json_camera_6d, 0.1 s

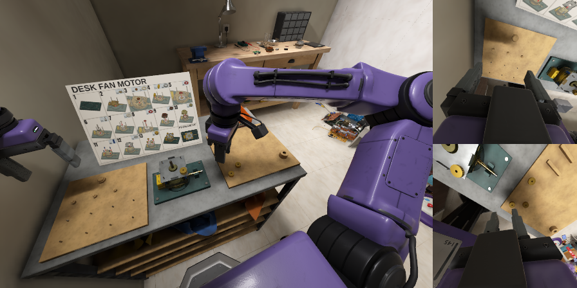R 19 29 430, 0 70 72, 41 -65 64, 31. L -415 59 360, 0 70 72, 92 -28 27, 94. Base. Head -23 46. Camera 477, 0 -70 -72
{"right": {"position": [0.019, 0.029, 0.430], "rotation": [-0.914, -0.295, 0.280, 0.406, -0.654, 0.638], "gripper": 0.031}, "left": {"position": [-0.415, 0.059, 0.360], "rotation": [-0.390, -0.661, 0.641, 0.921, -0.281, 0.271], "gripper": 0.094}, "base": [0.000, 0.000, 0.000], "head": [-0.401, 0.801]}

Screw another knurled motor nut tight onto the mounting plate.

{"right": {"position": [0.048, 0.038, 0.449], "rotation": [-0.980, 0.147, -0.135, -0.200, -0.702, 0.683], "gripper": 0.031}, "left": {"position": [-0.415, 0.059, 0.360], "rotation": [-0.390, -0.661, 0.641, 0.921, -0.281, 0.271], "gripper": 0.094}, "base": [0.000, 0.000, 0.000], "head": [-0.400, 0.801]}
